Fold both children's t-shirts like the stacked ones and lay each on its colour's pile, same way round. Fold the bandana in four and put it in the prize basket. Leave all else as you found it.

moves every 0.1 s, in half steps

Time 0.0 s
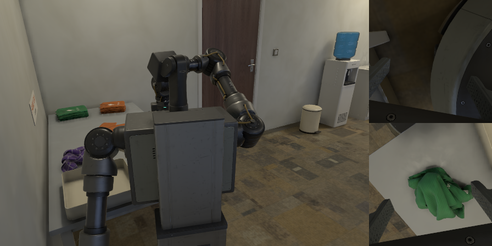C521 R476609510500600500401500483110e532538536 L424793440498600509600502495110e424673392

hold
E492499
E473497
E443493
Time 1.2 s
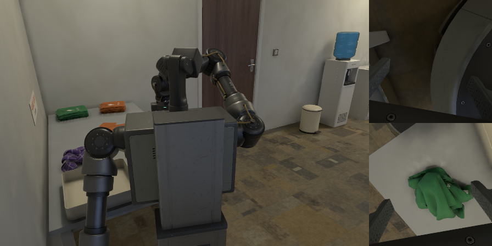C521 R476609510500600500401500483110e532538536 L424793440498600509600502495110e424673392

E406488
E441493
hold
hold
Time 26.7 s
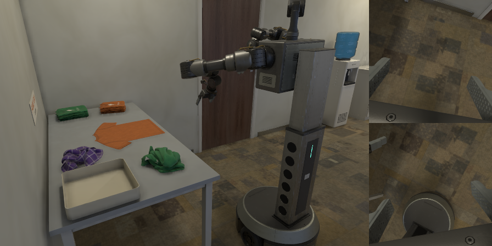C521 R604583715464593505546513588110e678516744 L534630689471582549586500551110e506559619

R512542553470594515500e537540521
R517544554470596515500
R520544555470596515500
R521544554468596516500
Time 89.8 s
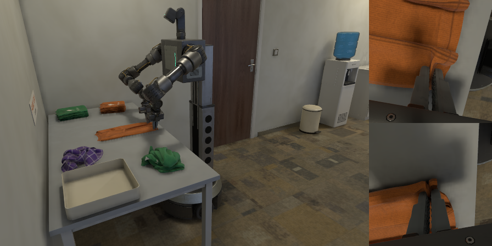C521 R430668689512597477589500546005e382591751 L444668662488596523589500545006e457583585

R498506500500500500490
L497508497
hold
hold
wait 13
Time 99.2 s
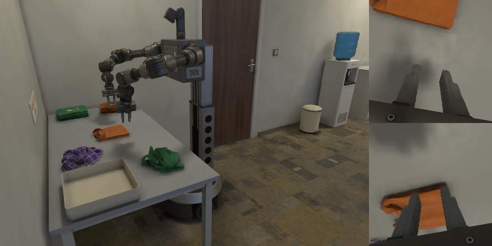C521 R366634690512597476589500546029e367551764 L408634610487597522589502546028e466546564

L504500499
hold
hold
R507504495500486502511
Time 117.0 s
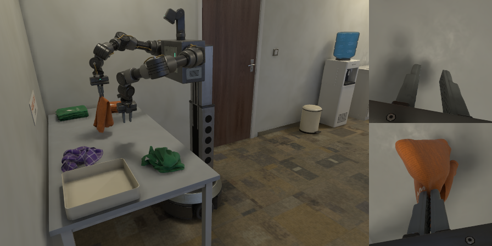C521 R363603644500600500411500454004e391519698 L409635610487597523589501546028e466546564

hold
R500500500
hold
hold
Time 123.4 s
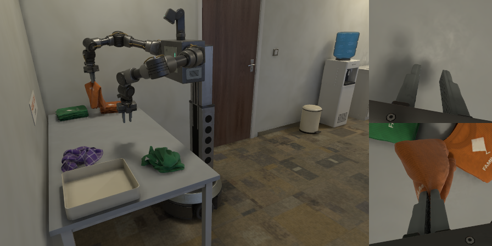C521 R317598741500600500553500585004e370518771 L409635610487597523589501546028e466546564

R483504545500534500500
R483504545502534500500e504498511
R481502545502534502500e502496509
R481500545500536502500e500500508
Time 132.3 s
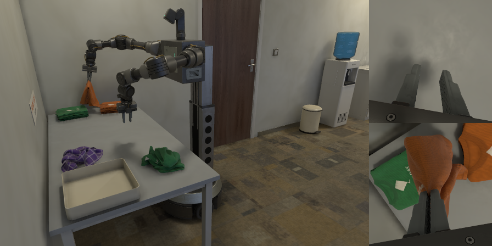C521 R299602769480598495595521523004e372525785 L409635610487597523589501546028e466546564

R540528511497500512500
R544520512497500514500
R544520512495498513500
R545522510495498513500
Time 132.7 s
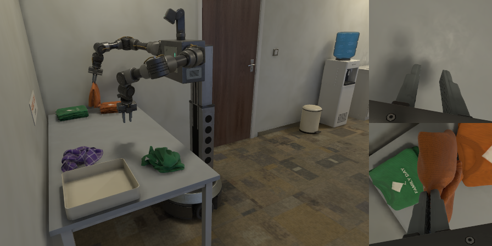C521 R308606771471595493593530523004e379528803 L409634610487597523589501546028e466546564

R543524510494500515500
R543522510496500516500
R542524512497500514500e540516558
R543524510495500513500
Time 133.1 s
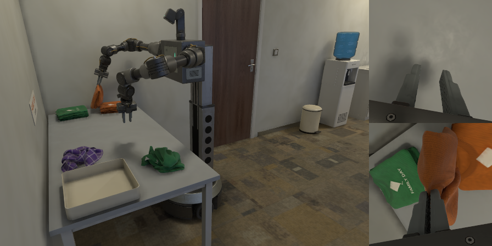C521 R316611773461592491589540522004e387532816 L409634610487597523589501546028e466546564

R543524510495500513500
R543524510497500514500
R542524512496500516500
R542526512494500515500
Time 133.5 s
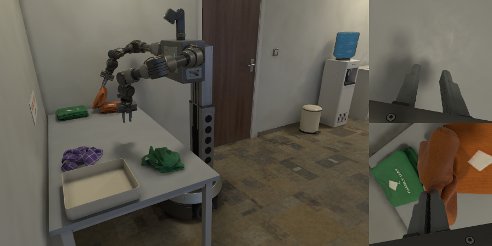C521 R324616775452587489585549521004e395536826 L409635610487597523589501546028e466546564

R544528512495498513500
R543526510497498514500
R543526510497500514500
R543528510496500516500
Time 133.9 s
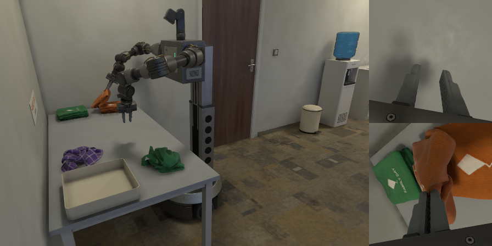C521 R333621777445582487580557520004e403541834 L409634610487597523589501546028e466546564

R542528512494500515500
R540528511495500513500
R540526511495500513500
R539528509497500514500
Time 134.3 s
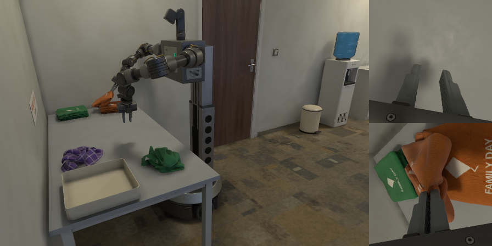C521 R340627779437576485574565518004e412544839 L409634610487597523589501546028e466546564

R535524508497500514500
R523516505
R511506505
hold
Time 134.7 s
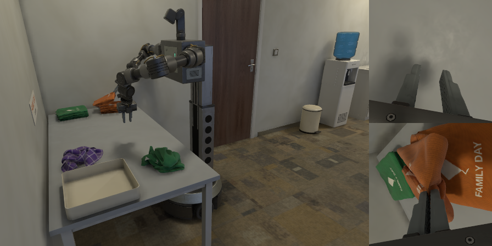C521 R345629780434573484571568517004e416546842 L409634610487597523589501546028e466546564

hold
hold
hold
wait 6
R510506502499500504500
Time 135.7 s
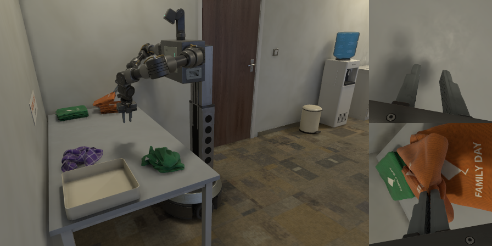C521 R344629780434573484571568517004e416546842 L409635610487597523589501546028e466546564

R520514503498500508500
R527520506498500510500
R527520506498500510500
R529524507498500510500
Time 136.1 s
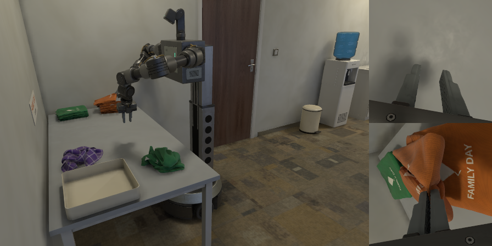C521 R349633781430570483567572517004e418546843 L409634610487597523589501546028e466546564

R529526507498500510500
R531528507497500512500
R531528507497500512500
R527526508498500510500e475518484
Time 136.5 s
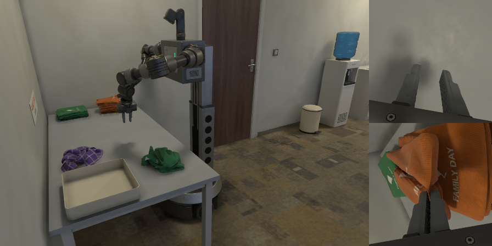C521 R355638782426564482562576516004e415548841 L409634610487597523589501546028e466546564

R521522507498500508500
R518520504498500508500e483524484
R518522504498500508500e491534488
R518526504498502508500e492538490
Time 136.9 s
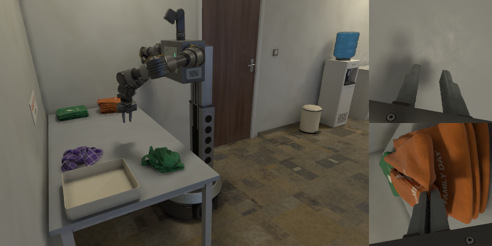C521 R358643783423561481559580515004e412553839 L409634610487597523589501546028e466546564

R517530506499502506500e494542488
R516530504497500505500e492536488
R513528505e491528488
R510520502500500502500e494522490
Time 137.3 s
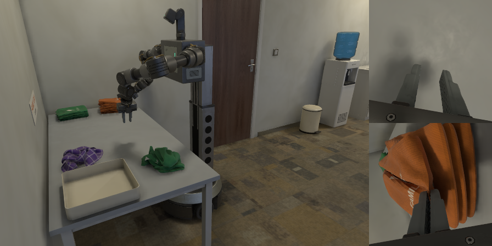C521 R361648784421558480556582514004e410560836 L409634610487597523589501546028e466546564

R504508501e497510495
hold
hold
hold
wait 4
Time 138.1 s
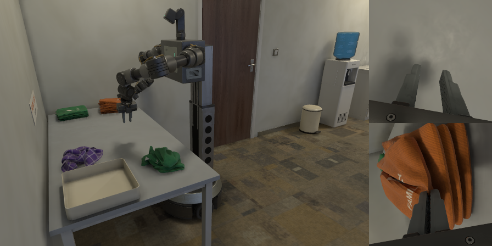C521 R362649784420557481556582514004e410561836 L409635610487597523589501546028e466546564

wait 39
R502502500500500500516
R506504501
hold
R510498502
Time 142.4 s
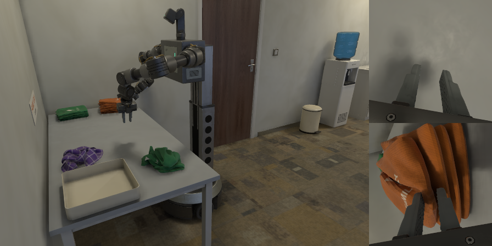C521 R363650784420558481556582514020e410561836 L409634610487597523589501546028e466546564

R531488509
R550476514
R540458511502500492500
R514444501504500482500
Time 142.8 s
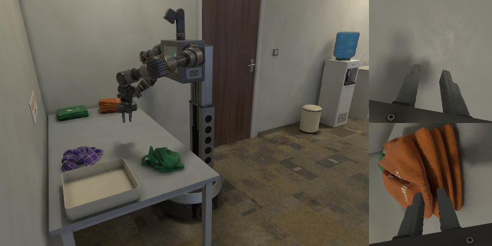C521 R370646786422559481557581514020e413558838 L409635610487597523589501546028e466546564

R495434497505500477500
R491440496503500476511
R482456496495510478500
R472476496484520480500
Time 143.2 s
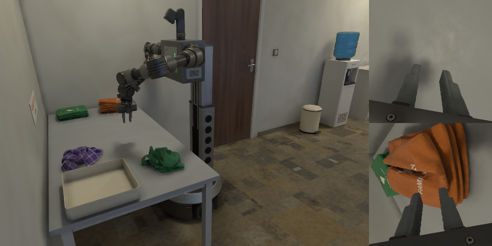C521 R368635785431570483569571514031e423541845 L409635610487597523589501546028e466546564

R465488492477526482500
R463492493477528484500
R463492491477528484500
R463492490477528484500
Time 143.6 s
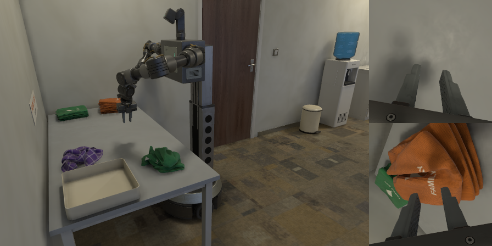C521 R362633784435574484576565493031e422540845 L409635610487597523589501546028e466546564

R463492490479530485500
R463492491479530485500
R463492491479530485500
R463490491478530487500
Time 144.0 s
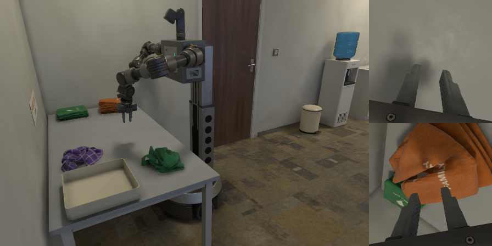C521 R354631782440578485578554468031e418542843 L409634610487597523589501546028e466546564

R465490490480532487500
R465490490481532485500
R463490491481532485500
R461492489481532485500
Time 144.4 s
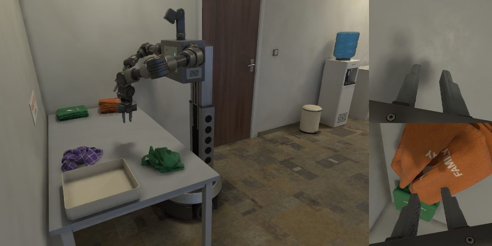C521 R346629781445582486572539443031e413544840 L409634610487597523589501546028e466546564

R463492490480532487500
R463492490482532488500
R463490490483532486500
R463490490483532486500
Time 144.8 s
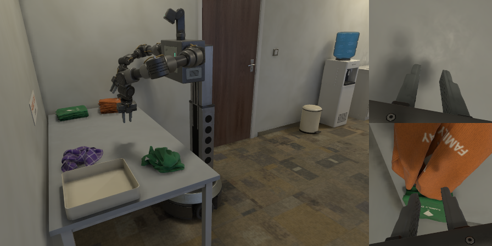C521 R340628779449585487562527426031e407547836 L409634610487597523589501546028e466546564

R463490491484534488500
R465492492484534488500
R463492490485534486500
R463492491487534487500
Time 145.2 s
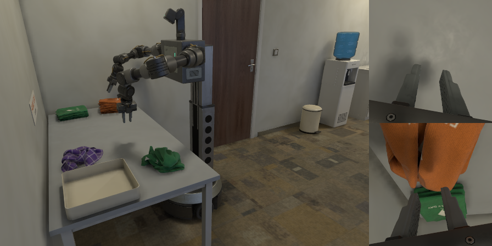C521 R333626777454588488545512412031e401549831 L409635610487597523589501546028e466546564

R463492490486534489500
R465490490486532489500
R479494493492520492500
R492498498497508497500
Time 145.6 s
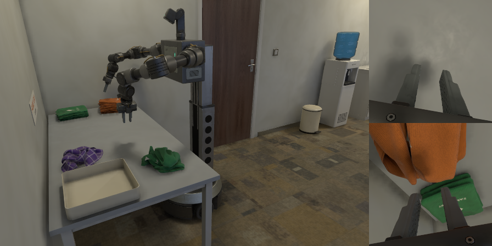C521 R325624775459591490524500403031e395550826 L409635610487597523589501546028e466546564

hold
hold
R500498500
R502502502504492499514
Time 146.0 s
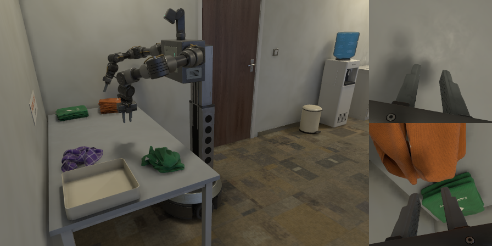C521 R325625775459591490524500403031e395550826 L409634610487597523589501546028e466546564

R506506508511480498500
R512508511515470497500
R513508513517466498500
R513508513517464498500
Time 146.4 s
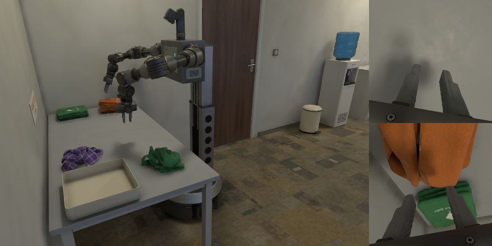C521 R327626777462592491540507409045e395550826 L409634610487597523589501546028e466546564

R513510515515464497500
R513510515515464497500
R513510515515464497500
R513510513515464497500
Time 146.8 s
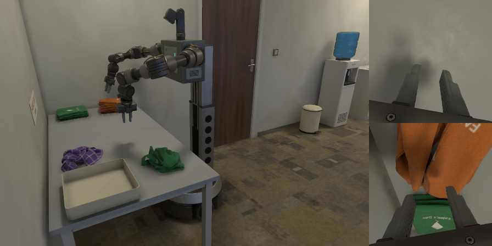C521 R329628780466594492561515423045e396550827 L409635610487597523589501546028e466546564

R513510513515464497500
R513510513515464497500
R513510513513464497500
R513510513513462495500
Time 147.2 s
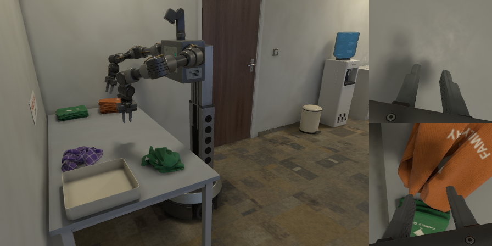C521 R332630782470595493579521442045e397550827 L409635610487597523589501546028e466546564

R513510513513462495500
R511508513513462497500
R511508513511464496500
R513510515511464496500
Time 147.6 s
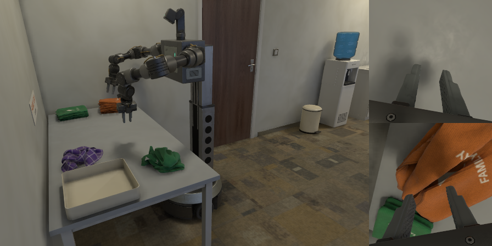C521 R334632785474596494591522466045e397550828 L409635610487597523589501546028e466546564

R513510513511464496500
R513510515511462496500
R513510513512462494500
R513510513510462494500
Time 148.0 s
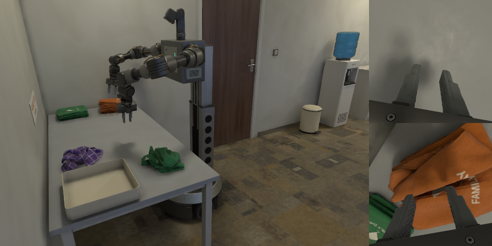C521 R337633788478597495597521489045e397550828 L409634610487597523589501546028e466546564

R514510511509462496500
R513508513509462496500
R513508515509464496500
R513510515507462495500
